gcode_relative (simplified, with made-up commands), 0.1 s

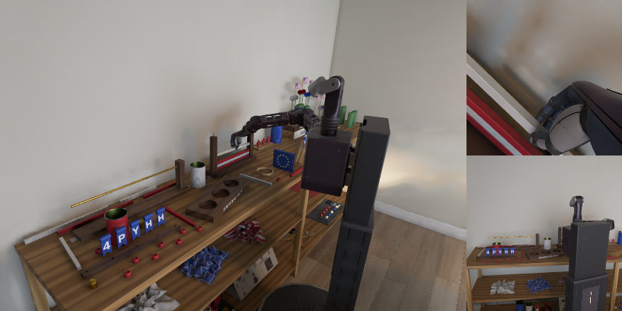R 583 -338 117, 14 3 -99, 98 -17 13, 8, tips 13 28 105, 18 49 106, 3 48 105, -10 47 102, -23 44 92. Base. Camera -58 1134 701, 38 -85 -37, -91 -41 3

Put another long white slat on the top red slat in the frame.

G91 G1 X0.4 Y-0.1 Z-7.7 A0.0 B0.0 C0.0 S0.0
M100 (thumb) -0.5 -1.5 0.5
M100 (index) 0.4 1.1 0.5
M100 (middle) -0.3 1.0 0.5
